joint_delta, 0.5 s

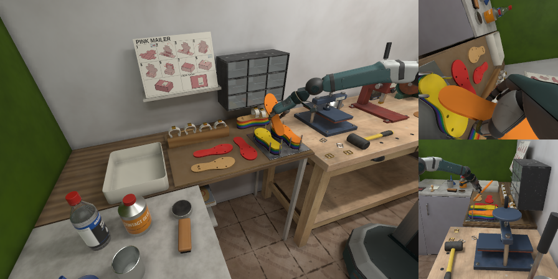R joints 40 61 47 24 -47, 674 -534 1094, -4 -54 -84, 100 -8 0, 27, tips 14 18 124, 15 74 125, 6 45 62. Torso joints 731. Base. Camera 1249 268 1581, -21 -81 -54, -95 29 -6

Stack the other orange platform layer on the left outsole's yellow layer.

R491570389572568485t500510499i501490498m500500501 B500500500
